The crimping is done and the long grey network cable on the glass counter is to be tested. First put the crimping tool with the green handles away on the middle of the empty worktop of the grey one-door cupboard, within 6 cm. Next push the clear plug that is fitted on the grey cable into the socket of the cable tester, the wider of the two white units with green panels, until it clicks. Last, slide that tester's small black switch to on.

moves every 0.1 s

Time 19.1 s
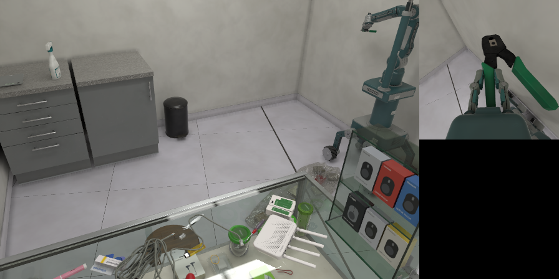C532 R826680977525558578595500469018

B572500499
B571500499
B570500500
B568499500
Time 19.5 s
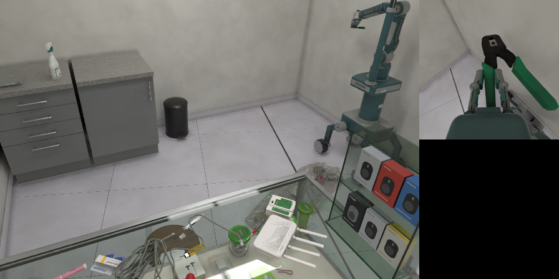C532 R814680999525558578595500469018

B566499500
B564499499
B560499499
B556499499
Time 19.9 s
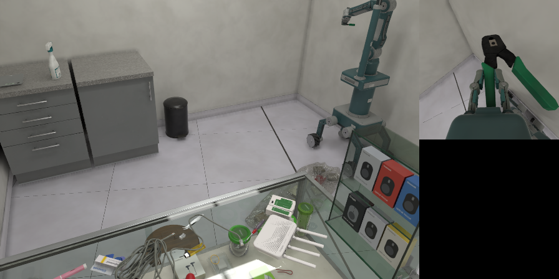C532 R802680999525558578595500469018

B552499500
B548499500
B542499499
B536499499
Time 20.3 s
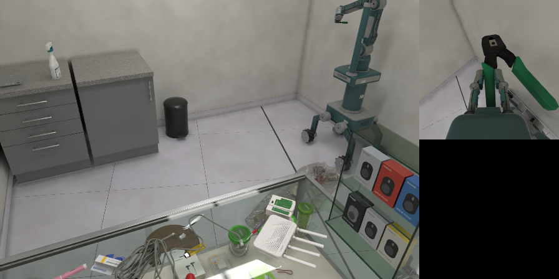C532 R794680999525558578595500469018

B530499499
B525499500
B519499500
B512499500
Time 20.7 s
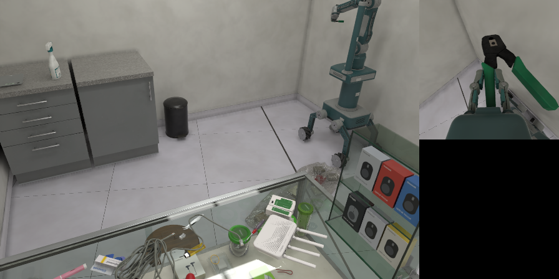C532 R789680999525558578595500469018

B505499499
B504501502
B511504509
B521511518
